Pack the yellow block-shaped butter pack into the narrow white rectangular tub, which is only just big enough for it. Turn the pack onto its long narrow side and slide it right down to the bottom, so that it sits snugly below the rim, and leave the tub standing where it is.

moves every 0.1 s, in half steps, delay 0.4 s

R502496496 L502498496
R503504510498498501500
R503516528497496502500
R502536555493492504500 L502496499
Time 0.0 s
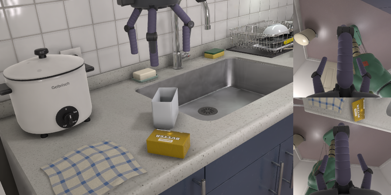C523 R501535379500600500513500599102e567428343 L464543269500600500513500599102e516434216

R501552576491490505500
R502564587490488506500
R502572590491486508500
R501578585489486509500
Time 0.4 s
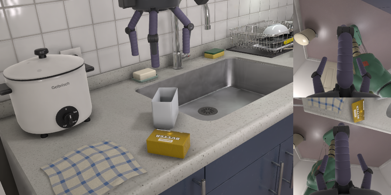C523 R501538384499600498511502599102e565430346 L465543269500600500513500599102e516434216

R499582582489486509500
R498588575491486508500
R498594568491486508500
R496600553491488508500
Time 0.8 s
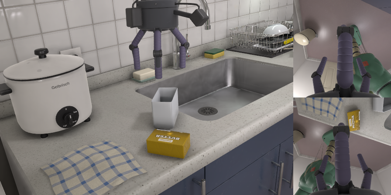C523 R501551401495599490502510599102e559442358 L464543269500600500513500599102e516434216

R497602539491488508500
R494594522492488507500
R495582507494490506500
R495562496496494505500
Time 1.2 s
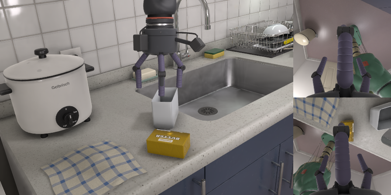C523 R501566413493598483494517598102e554454367 L464543269500600500513500599102e516434216

R498544492
R500524493
R500510496
hold
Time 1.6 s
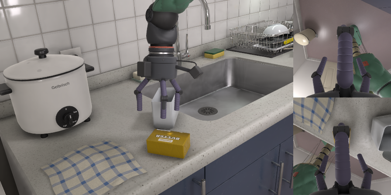C523 R500584417490597476486522597102e550471375 L464543269500600500513500599102e516434216

hold
hold
hold
hold
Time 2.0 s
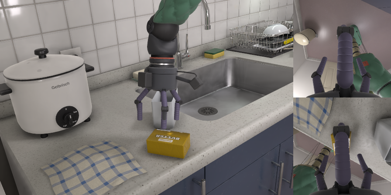C523 R499589416490597476486522596102e549476376 L464543269500600500513500599102e516434216

R502492496
R502490496
hold
R502494496
R502496496
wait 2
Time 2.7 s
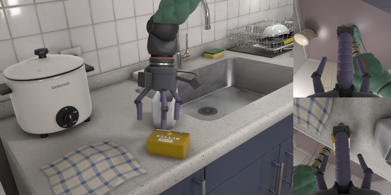C523 R499588416490597476486522596102e549475376 L464543269500600500513500599102e516434216

R501514490
R502532483
R500544479499500498500
R499542482
R497534488
R499524491
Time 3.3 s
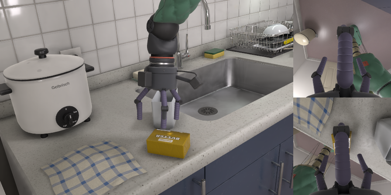C523 R499590415490597476486522596102e549476376 L464543269500600500513500599102e516434216

R500510496
hold
hold
hold
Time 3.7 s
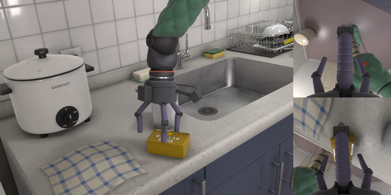C523 R499598413491596475486523596102e547481377 L464543269500600500513500599102e516434216

R502496496500500500467
hold
hold
R502496499
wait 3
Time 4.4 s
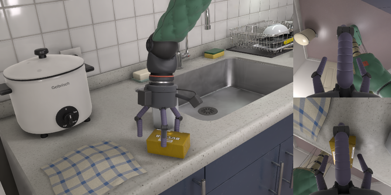C523 R499599412490596476486523596102e547481377 L464543269500600500513500599102e516434216

hold
R501494497506502499500
R502486499514502496500
R503480501524500490500
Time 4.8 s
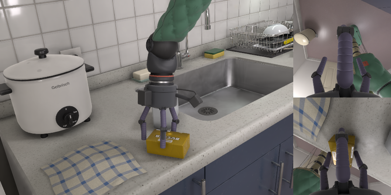C523 R499599412490597476486523596079e547481377 L464543269500600500513500599102e516434216

R504474500536500486500
R503474501544500481490
R503474501551500480500
R501478502552500479500
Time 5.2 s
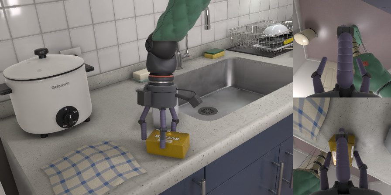C523 R498599413491597479487520597078e547479376 L464543269500600500513500599102e516434216

R501480502551500480500
R501486502551500480500
R501488502552500479500
R501492502552500479500
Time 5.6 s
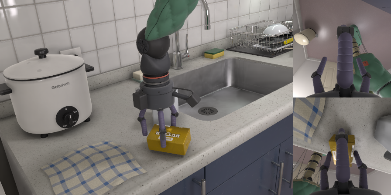C523 R499595413502600504488496599076e544471371 L464543269500600500513500599102e516434216

R499494503549500481500
R501498502545500483500
R501500502541500483500
R500502500536500486500
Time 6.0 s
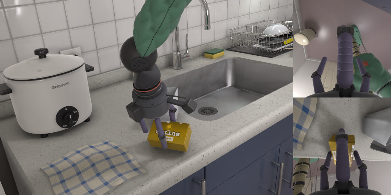C523 R500594413515593535485467593076e539470364 L464543269500600500513500599102e516434216

R500500500529500490500
R501502497521500492500
R502502499515500494500
R503504498509500495500
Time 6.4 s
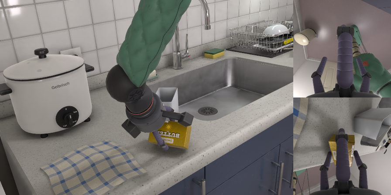C523 R499594414525577559479445581076e533476359 L464543269500600500513500599102e516434216

hold
hold
R503502498500500500500
hold
